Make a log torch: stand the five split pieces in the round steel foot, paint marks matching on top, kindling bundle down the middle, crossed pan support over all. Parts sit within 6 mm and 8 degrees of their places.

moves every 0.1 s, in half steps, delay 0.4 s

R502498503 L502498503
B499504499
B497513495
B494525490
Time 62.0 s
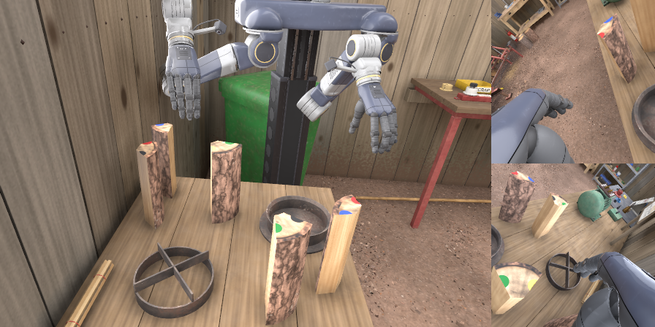C529 R471566438500600500525500403096t515488623i521606624m504606625r487607622l472604602e446570513 L582584438500600500475500597096t515512623i521394624m504394625r487393622l472396602e565587516

B491537486
B489548483
B488555480
B487558479
B486559478
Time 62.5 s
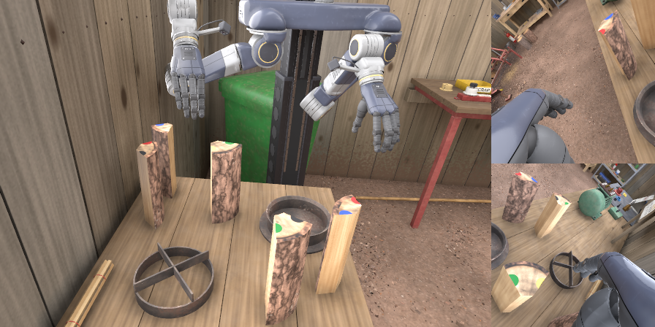C529 R477567445501600501522500403096t515488623i521606624m504606625r487607622l472604602e454570521 L588584442501600500478500597096t515512623i521394624m504394625r487393622l472396602e573587520

B487558478
B488554480
B490546483
B492537486
B494526490
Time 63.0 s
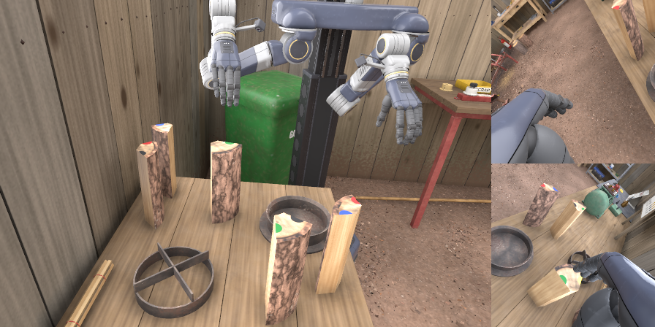C529 R498566467500600500514500401096t515488623i521606624m504606625r487607622l472604602e482570544 L609584455500600500486500599096t515512623i521394624m504394625r487393622l472396602e600587534

B496514495
L496500501
hold
hold
hold
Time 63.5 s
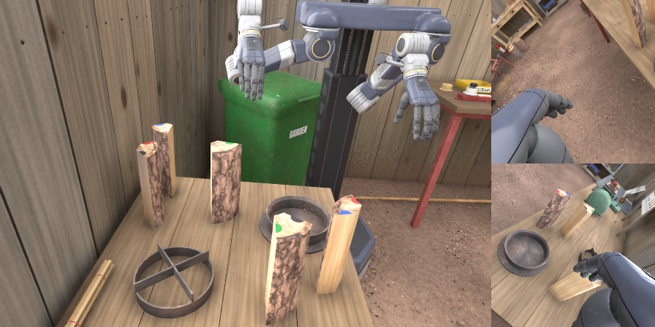C529 R512566478500600500510500400096t515488623i521606624m504606625r487607622l472604602e498570556 L622584462500600500490500600096t515512623i521394624m504394625r487393622l472396602e616587541

hold
R505496504 L505498504
Ri499500500m500493500r500499500
Ri497500500m500467494r500480501l501492504
Ri495500500m501444473r501448487l503463506
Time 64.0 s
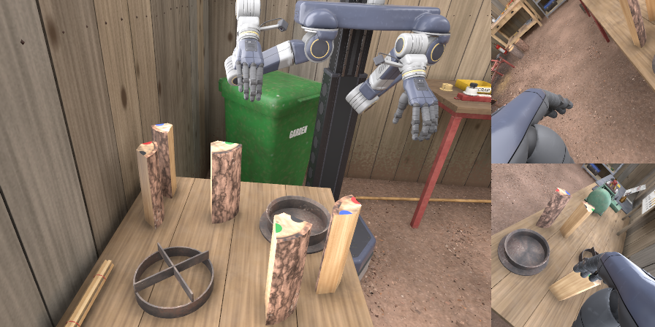C529 R511566478500600500510500400096t515488623i521606624m504606625r487607622l472604602e498570556 L621584462500600500490500600096t515512623i521394624m504394625r487393622l472396602e616587541

Ri495500500m502449457r502437457l507439486
Rm501472460r502458447l506446460
Rm501492478r502486460l505473455
Rm501498493r501499487l501496473
Rm500499495r500500498l500500491
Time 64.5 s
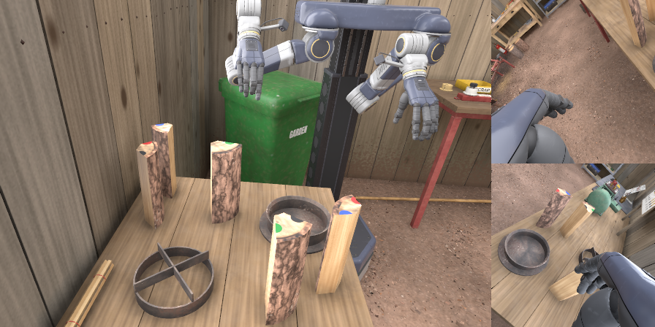C529 R511567478500600500510500400075t515488623i517605624m505552600r488554607l474565607e498570556 L621584462500600500490500600096t515512623i521394624m504394625r487393622l472396602e616587541

Rr500500498
R503500501500496500500l500500498
R504502495503486501500m500500499e497492495
R504506485506472501500r500500498l500500498e493482490
R503510476506460501500r500500499l500500498e492474484
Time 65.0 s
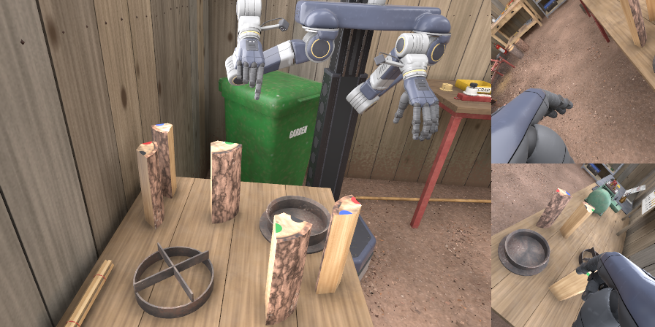C529 R511567478500600500510500400071t515488623i515605624m506543576r490540569l479538563e498570556 L621584462500600500490500600096t515512623i521394624m504394625r487393622l472396602e616587541

R501514470504452499500e491468480
R498512465502448499500e490464475
R495508465498452497500e491464477
R493506468493460497500e494468480
R493502476493470500500e496474483
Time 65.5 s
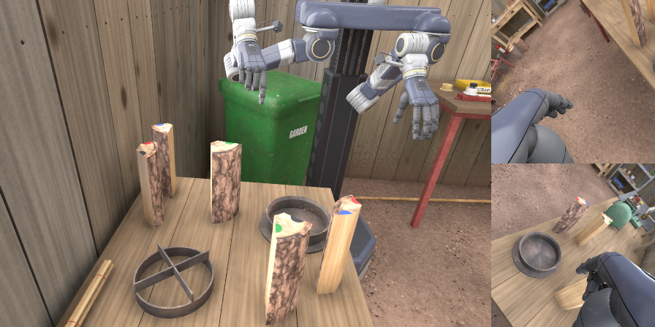C529 R511569473499600505539505408071t515488623i515605624m506543575r490540566l478539560e496565553 L621584462500600500490500600096t515512623i521394624m504394625r487393622l472396602e616587541

R494500485493480500500e498484489
R498498494
hold
R502498503500500500500
hold
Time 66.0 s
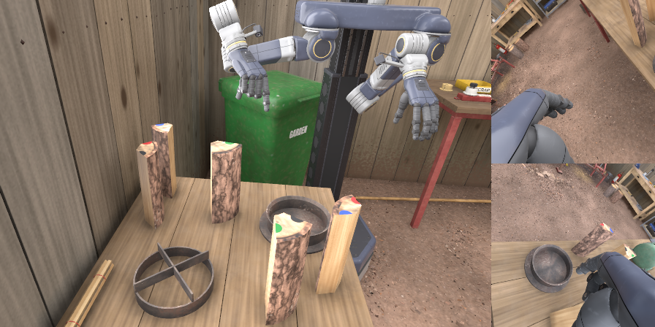C529 R509571464500600500568500426071t515488623i515605624m506543575r490540566l478539560e495557548 L621584462500600500490500600096t515512623i521394624m504394625r487393622l472396602e616587541

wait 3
R502498503
hold
hold
R502498503
R499498496t500505502i500493502
R492498484
R479502466t500504501
R468508446t500503501i500497501
R460516430t500509502i500492502m500500498r500500498l500501499
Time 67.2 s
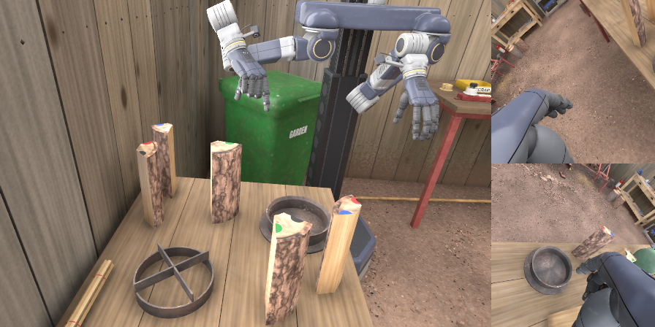C529 R508571464500600500568500427070t515489623i515604624m506543575r490540566l478539560e495556547 L621584462500600500490500600096t515512623i521394624m504394625r487393622l472396602e616587541

R456526421t500503501i500497501m500500499r500500499e515478427
R458534424t500509501i500491501m500500498r500500498l501500498e520480426
R462534434t500516501i500484501m500500497r500500497l501500497e524482428
R470530448t500527501i501474500
R480522467t500519500i501482499m500500497r500500497l501500497
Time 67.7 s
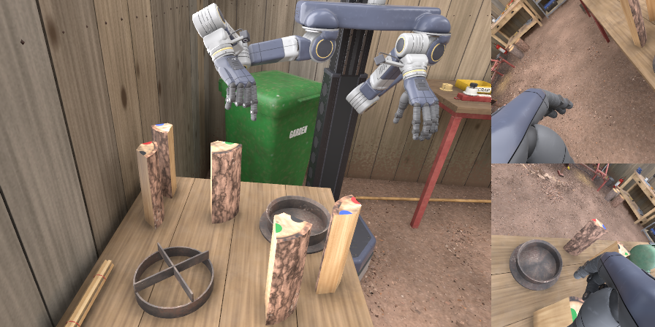C529 R499575447501600501568500427055t515498626i515594627m506543573r490540565l478539559e497552532 L621584461500600500490500600096t515512623i521394624m504394625r487393622l472396602e616587541

R490514485t500483497i500520497m500500502r500500502l500500502
Rr500501503l500500504
R501498502t500478498l500500503
Rm500500502r500500502l500500502
hold
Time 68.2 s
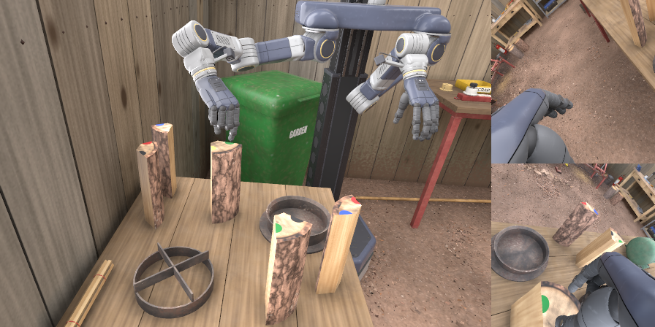C529 R491583435500600500568500427026t515518627i516575627m506543570r490540562l479539556e502549518 L621584461500600500490500600096t515512623i521394624m504394625r487393622l472396602e616587541

R503502501
R503508501
R502518503
R502530503500502500500
R501536502t500504500i500493501
R503536501
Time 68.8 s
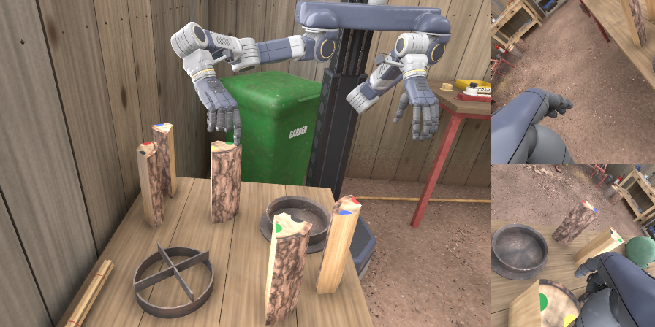C529 R491584434500600500568500427060t515495625i515598625m506543574r490540566l479539560e503550518 L621584462500600500490500600096t515512623i521394624m504394625r487393622l472396602e616587541

R503530501i500494500
R504522502t500503500i500497500
R502512503t500504500i500497500
Ri500496500
Rt500498500
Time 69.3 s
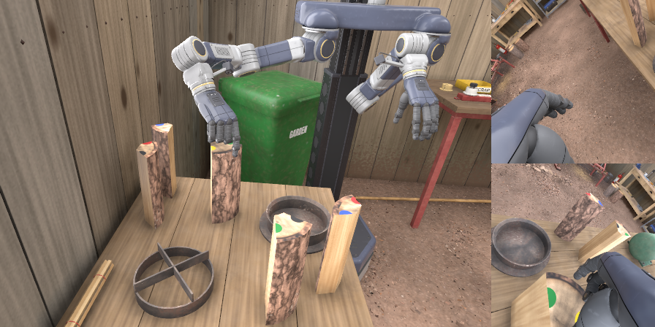C529 R491593434500600500567500426053t515499625i515592626m506543574r490540566l479539560e503555519 L621584462500600500490500600096t515512623i521394624m504394625r487393622l472396602e616587541

Ri500497500
R504498502t500504500i500497500
Rt500517500i500486499m500500498r500500498l500500498
Rt501527499i502476498m500500497r500500497l501500497
R502494503t501529498i502473497
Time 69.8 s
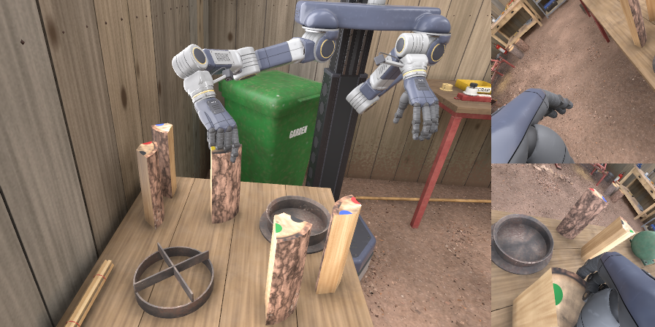C529 R491596434500600500568500426050t515500625i515587626m506543574r490540566l479539560e503557519 L621584462500600500490500600096t515512623i521394624m504394625r487393622l472396602e616587541

R502488503t501530497i502472496m500500497r500500497l501501497
R508476502m501500497r500500497
R514458500t502529497m501500497l500500498
R527446496m500500497r500500497l500500498
R542440491498498501500e501474494
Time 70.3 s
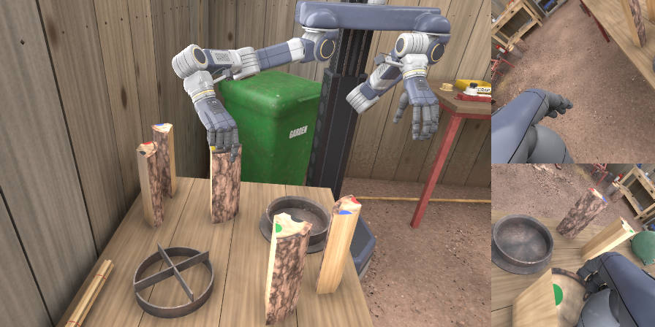C529 R491595434500600500567500426045t515504625i515585626m506543571r490540563l479539557e503556519 L621584461500600500490500600096t515512623i521394624m504394625r487393622l472396602e616587541

R562442485m500500497r500501497l500501498e503480491
R580450479e506486484
R599464471m500500497r499501498l500501498e511494480
R611480468500498500500e517502472
R620492467e521504467
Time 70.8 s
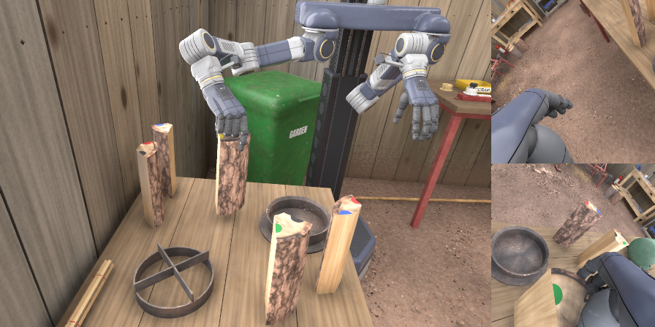C529 R499583431500600500568500427045t515504625i515585626m506543566r491540558l479540553e503552518 L621584462500600500490500600096t515512623i521394624m504394625r487393622l472396602e616587541

R620498467m500502499r500502499l500501499e524504464
R612498470e525502466
R599498474499498498500e527500465
R580496479e526500468
R562496485e523498473
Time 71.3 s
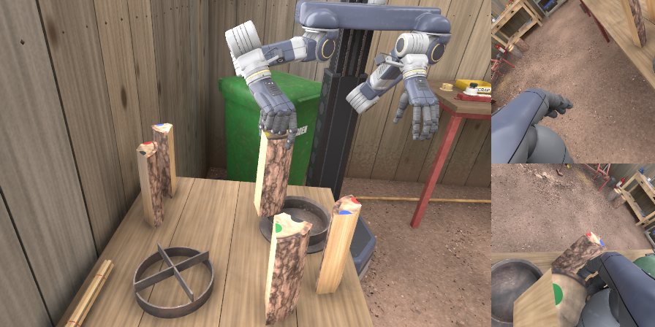C529 R530580421499600500569501428045t515504625i515585626m506544563r490542556l478541551e507552511 L621584461500600500490500600096t515512623i521394624m504394625r487393622l472396602e616587541

R541496489
R524494496
R513494501
hold
R502492503
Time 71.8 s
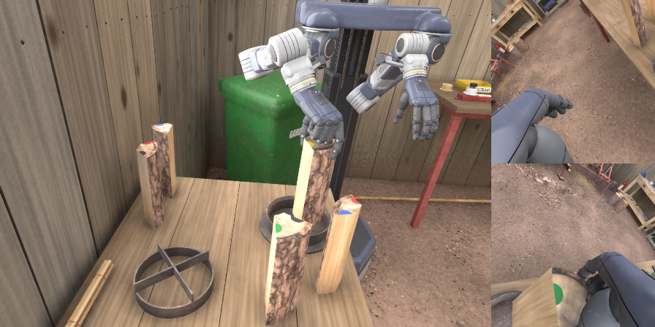C529 R549581415500600500570500428046t515504625i515585626m506545563r490543556l478542551e512552504 L621584461500600500490500600096t515512623i521394624m504394625r487393622l472396602e616587541

hold
hold
hold
Rt500529497
hold
hold
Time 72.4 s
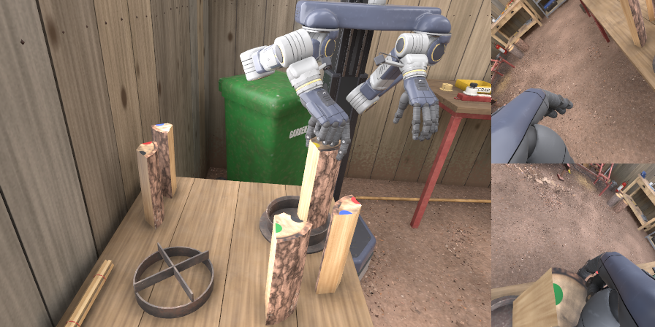C529 R551581415500600500570500428046t515504625i515585626m506545563r490543556l478542551e513552503 L621584461500600500490500600096t515512623i521394624m504394625r487393622l472396602e616587541

R501494504
R501498504
R502504506
R503510505
R502514503498498501500
